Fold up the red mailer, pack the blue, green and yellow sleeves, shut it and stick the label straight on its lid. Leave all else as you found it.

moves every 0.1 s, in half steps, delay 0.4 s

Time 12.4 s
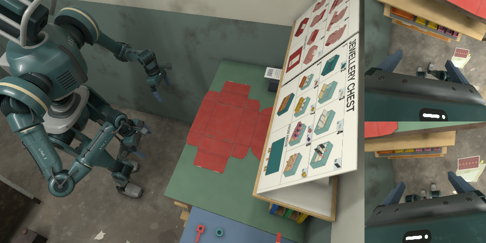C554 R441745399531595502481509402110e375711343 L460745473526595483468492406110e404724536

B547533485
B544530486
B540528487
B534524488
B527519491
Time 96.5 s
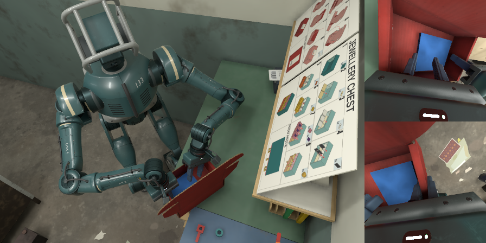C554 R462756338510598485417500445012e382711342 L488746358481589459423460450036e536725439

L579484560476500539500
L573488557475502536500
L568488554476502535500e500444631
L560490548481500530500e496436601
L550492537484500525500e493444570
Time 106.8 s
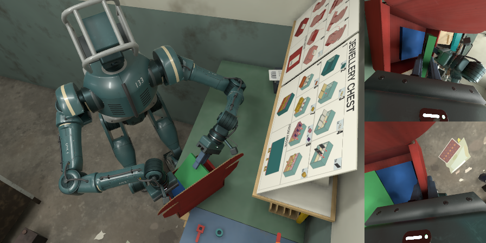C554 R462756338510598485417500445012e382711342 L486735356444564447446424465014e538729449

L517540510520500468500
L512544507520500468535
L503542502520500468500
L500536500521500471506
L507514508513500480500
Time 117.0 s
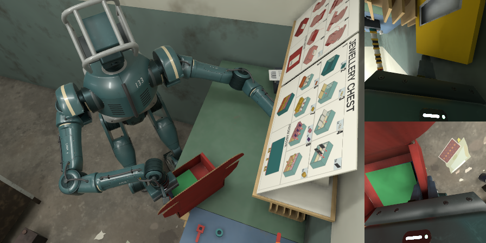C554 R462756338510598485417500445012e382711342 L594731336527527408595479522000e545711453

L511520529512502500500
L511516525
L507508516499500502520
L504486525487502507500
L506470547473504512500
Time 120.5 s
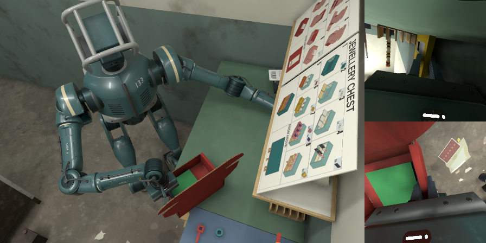C554 R462756338510598485417500445012e382711342 L603750363503521402600500503022e540727459

hold
L491500500500510500500
L478500499500522500500
L471500502500526500497
L471500507500524500500
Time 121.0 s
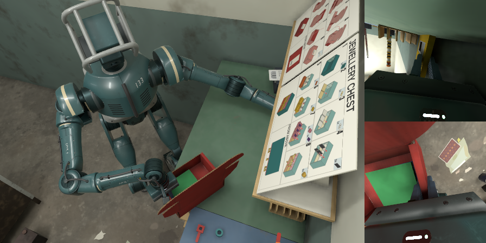C554 R462756338510598485417500445012e382711342 L603750363503521402600500503018e540727459

L482500508500514500497
L496498507
L506494510
L507484516
L503460520498502499500
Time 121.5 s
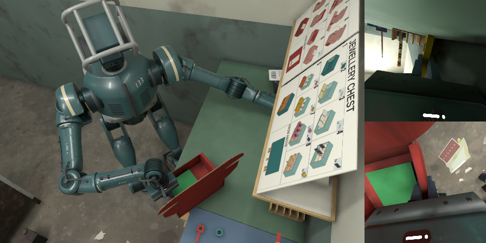C554 R462756338510598485417500445012e382711341 L597750364485521403599500484015e541724453

L492438523499504497500
L459440520499514493500
L426456518499524486500e504492571
L408470517499530481500e501490567
L403478517498532478500e499490555
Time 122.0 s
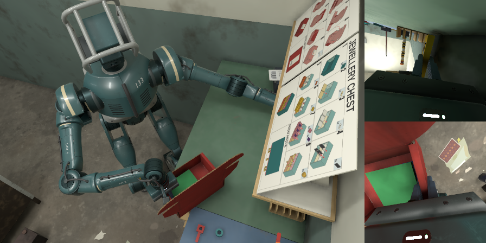C554 R462756338510598485417500445012e382711342 L598743368483521404599499483014e542723460

L405482518492534473500e497490546
L410484521488534468500
L423488523483532465500
L435492526478528462500
L447494525474526460500
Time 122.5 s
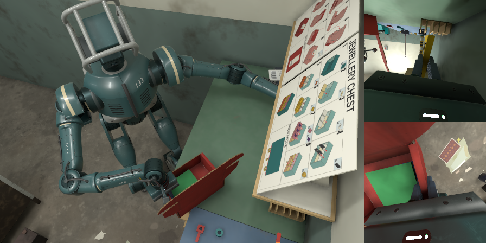C554 R462756338510598485417500445012e382711342 L576733373464524410590484460014e543720477

L454496525472526459500
L459498525471524461500e486522517
L463500525470522463500e483532514
L467502525470522463500
L467502525469522462500
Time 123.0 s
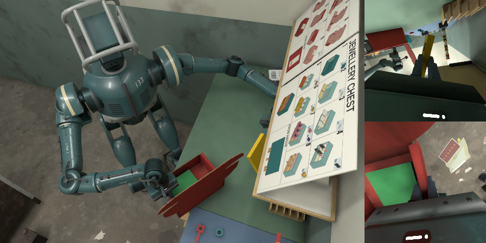C554 R462756338510598485417500445012e382711342 L558730380449523417564447445014e541720486

L469500526470520460500
L469500526471520461500
L470500525470520463500
L468502524470522463500
L470502525469522462500
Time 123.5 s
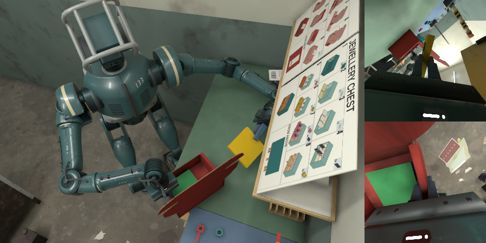C554 R462756338510598485417500445012e382711342 L548730387440521423527415456014e536726490

L470502525470520463500
L481500517481512476500
L493500505
L500500500500502500500
hold
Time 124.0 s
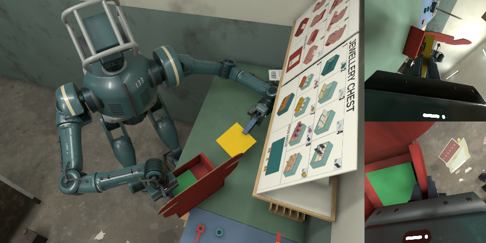C554 R462756338510598485417500445012e382711342 L540730394433523429487403481014e532732492

hold
L465494472504500493496e508486502
L430488445511498485508
L415484434513498480500
L418486438511498481500
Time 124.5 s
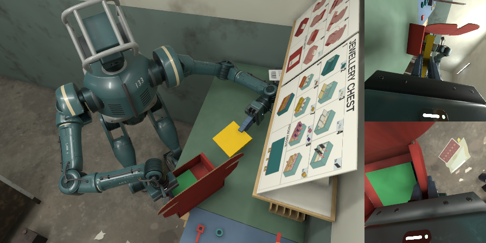C554 R462756338510598485417500445012e382711342 L538730395432524431479403487014e532732492

L418486438511498481500
L419486436512496482500
L419490436512496482500
L417496435511498481500
L420506435510498483500
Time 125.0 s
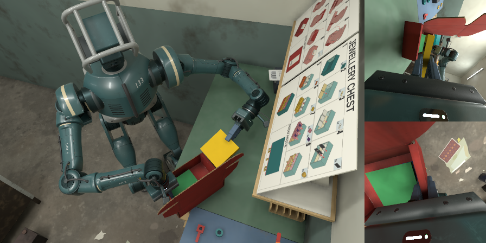C554 R462756338510598485417500445012e382711342 L519727381437540433465409478014e539724487

L421518435512498484500
L421530437512500484500
L428536441508500486500
L448540457505498491500
L469542478503498495510
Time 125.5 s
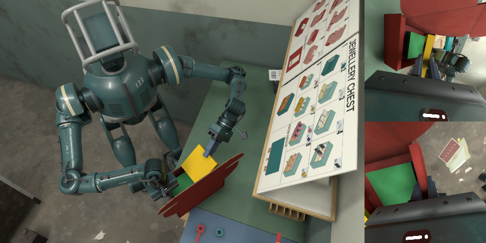C554 R462756338510598485417500445012e382711342 L497727364447557437451419468014e541725462

L493540496510500487503
L512538507516500475508
L519540511519500470500
L515546511522500469523
L507542504522500469500
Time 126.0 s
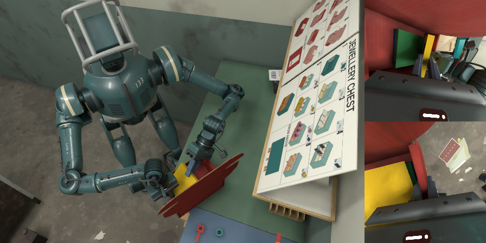C554 R462756338510598485417500445012e382711342 L482737353454567442442427463024e537730447

L500538500519500470514
L499522502513500480500
L501504503
hold
L502498501
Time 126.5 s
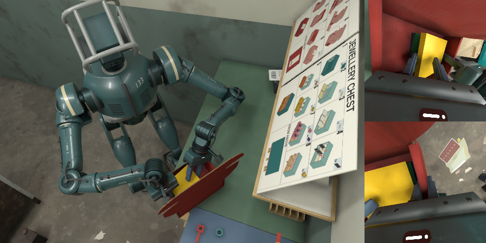C554 R462756338510598485417500445012e382711342 L486748354476587456425454451048e535727438

hold
hold
R500500500 L509476509500500500486
R500498500 L518450517499500497505
R500496500 L526430519498498492500
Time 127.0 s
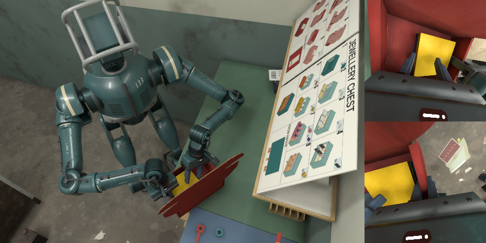C554 R462756338510598485417500445012e382711342 L486749355481589460423461450050e535726436

R498494499 L534422521497498485540
R491494491500502500500 L554444523496500470534
R485494482500504500500 L574476516493504459500
R473496471501506498500 L575506480490516465500
R464496462501508498500 L567522441491528475500
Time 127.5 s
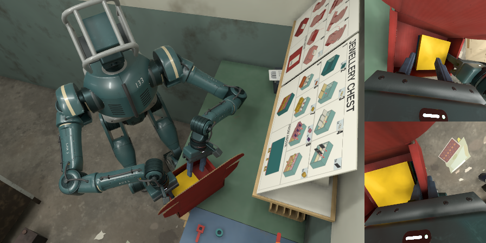C554 R462755338510598485417500445012e382711341 L491736359487590458421465450060e538719437

R461498455500510500500 L560530421495534481500
R463498456500510500500 L555530418495536484500
R460498457501510498500e463492496 L554530416494536485500
R462500461501510498500 L548528422493534487500
R478498474 L529518452495522493500
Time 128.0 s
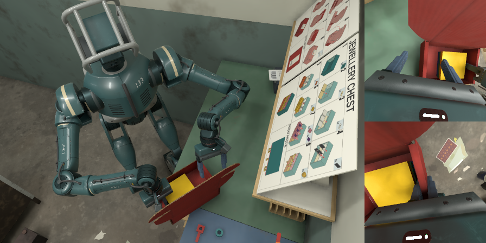C554 R454754329508598485413500450012e375710340 L510737350504587452406486467085e540716439

L510506483
hold
hold
hold
hold
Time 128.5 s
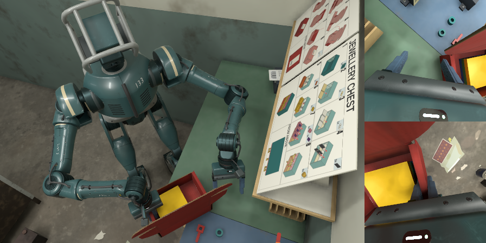C554 R447754321508599485410500456012e369709340 L520742335500586448401495491085e538716434

B500499503
B499498511
B499495522
B498492534
B498490545
L500500500 B497488554
B497486563
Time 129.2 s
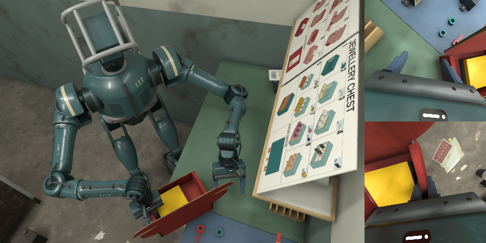C554 R449754322508599485411500454012e372709338 L522742338501585448401495488085e537716438

B497484569
B497483573
B496483575
B496483576
B497483577
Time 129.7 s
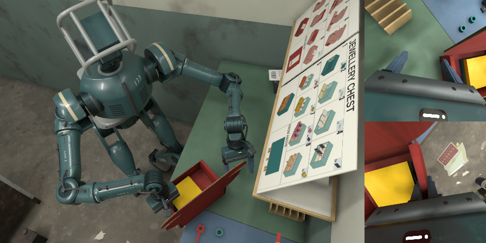C554 R468754330511599487422500437012e390709330 L536742359512585449405494469085e531716462

B497483574
R500500500 B497484569
B497486562
B498488555
B498490546
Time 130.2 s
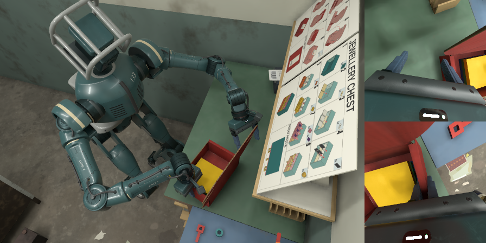C554 R491754347514599490443500418012e417709325 L548742395526585455418494443085e514716492

B498492535
B498494524
B499497512
hold
hold
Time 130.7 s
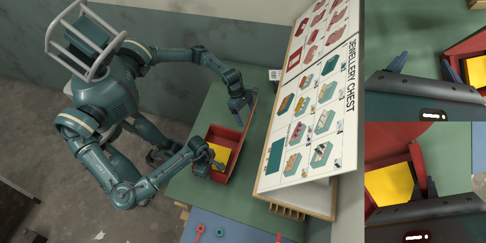C554 R505754364516599493462500408012e435709326 L551742423535585461432494427085e498716509

hold
hold
R529500489500500500500 L517500494
R555502480 L535500487
R548506483 L544500483
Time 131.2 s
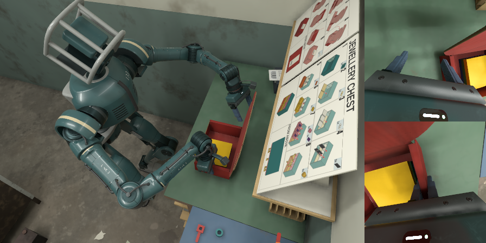C554 R506754366516599494465500406012e437709326 L550742427536585462434494425085e496716511

R525508491501500498515 L540498486
L524498490
hold
hold
hold
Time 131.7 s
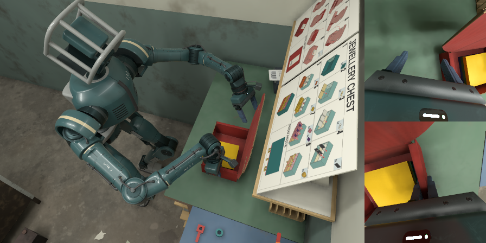C554 R515755363516599494465500406013e441709330 L558742424536586462434494425085e498715504

hold
hold
R500494500e500492500 L500494500e500492500
R500484500e500480500 L500482500e500480500
R500470500e500470500 L502470501e500470500
R500460500e500462500 L500460500e500462500
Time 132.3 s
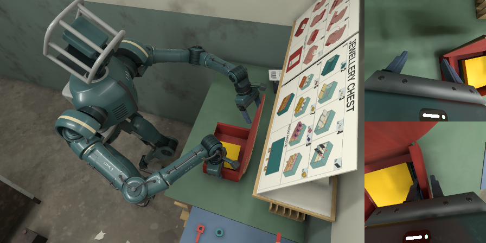C554 R516756363516599494465500406027e441709331 L559742423536585462434495425085e498715503

R500450500e500454500 L500450500e502454501
R500446500e501452498 L500446500e503452499
R500456500e500458500 L499456502e500460500
R500458500e500458500 L500460500e500460500
R500462500e500460500 L500462500e500460500
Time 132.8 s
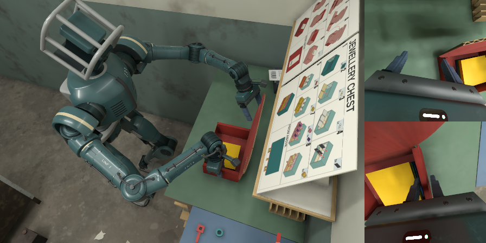C554 R516748363516599494465500406027e441700330 L560734423536585462434495425085e498706503

R500460500e500462500 L500460500e500460500
R500464500e500462500 L500462500e500462500
R500462500e500462500 L500462500e500462500
R500464500e500462500 L500464500e500462500
R500462500e500462500 L500462500e500460500
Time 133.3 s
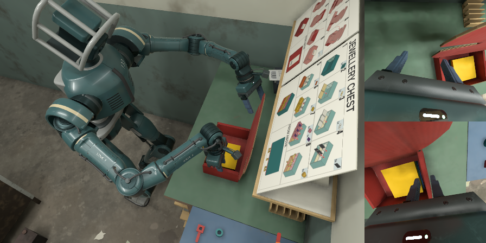C554 R516736363516599494465500406027e441689330 L559722423536585462434495425085e498695503

R500462500e500462500 L500464500e500462500
R500460500e500462500 L500462500e500462500
R500462500e500462500 L500462500e500462500
R500464500e500462500 L500462500e500462500
R500464500e500462500 L500462500e500462500
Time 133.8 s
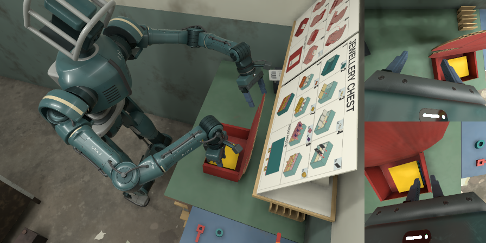C554 R516725363516599494465500406027e441678330 L559712423536585462434495425085e498684503

R500468500e500464500 L500468500e498464499
R500476500e499470502 L500478500e497470501
L500492500
hold
hold
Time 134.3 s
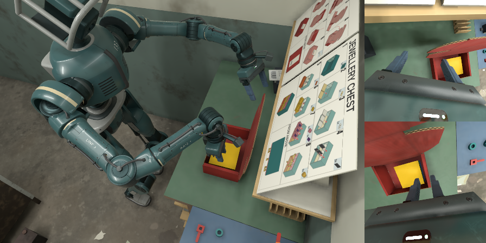C554 R516715363516599494465500406027e441668330 L560701423536585462434495425085e498674503

hold
hold
R518496480496486482540 L491518483499498497500
R535494462494472465540 L483540470498498495500
R540494453496468459540 L478550462498498495500
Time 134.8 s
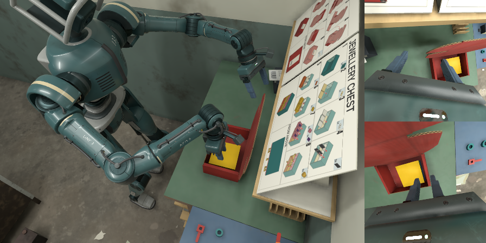C554 R516713363516599494465500406027e441666331 L560700423536585462434495425085e498672503

R541494454496468459540 L482546462498498495500
R543502464495472463536 L490542465497500496500
R545512477498478471500 L498540467
R540524495498486483500 L503536470498500499500
R532528509 L507530472
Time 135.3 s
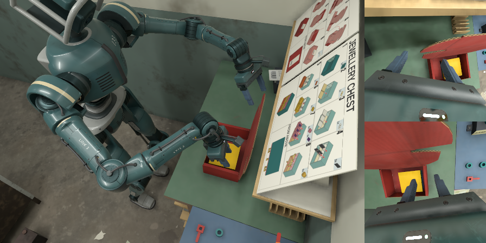C554 R523712355541591497484504401054e432668323 L556708417539584462435496424085e497677501

R516520512501500498500 L505518482
hold
R500500500
hold
R501500503 L500500500
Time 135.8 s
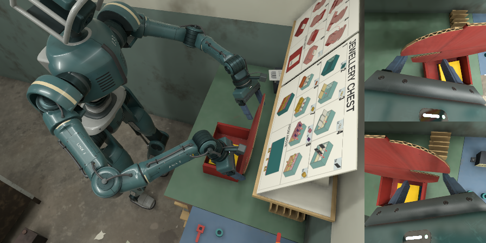C554 R533717353557582502499503400085e432673324 L556717409540583461435496424085e496681494

R505500507 L497500494502500501500
R508500514501502503500 L492500486502498501500
R503498511498514503500 L490498490502486501500
R495498509497526501500e512492507 L488498498502474501500
R491496511497530501500 L486498497503470499500
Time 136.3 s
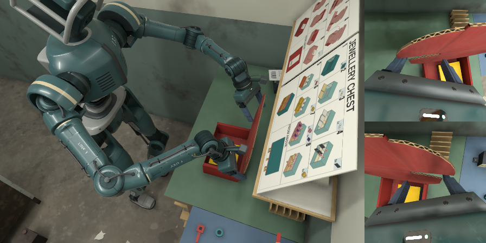C554 R533717353557582502499504400085e432673325 L556718408541583461435496424085e496681494

R490496513497530501500 L486498497503470499500
R491498516497530501500 L484498496503468499500
R491498520499530502500 L481498494503468499500
R488496525499526502500 L476498489502474501500
R487496532501518503478 L472498484503482504478e501494473
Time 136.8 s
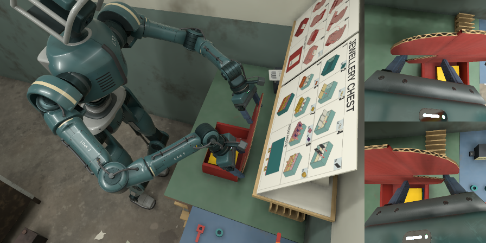C554 R532717354554583489479501402086e436672327 L553717408547584472451499413086e496682490

R483498530506508510500 L469498490505490512500
R479498525510502519460 L468500496504498521460
R478502522513498526465 L469502499507502529464
R481502522516498532460 L470502497508504534460
R486502522517498535463 L475500491509502537462
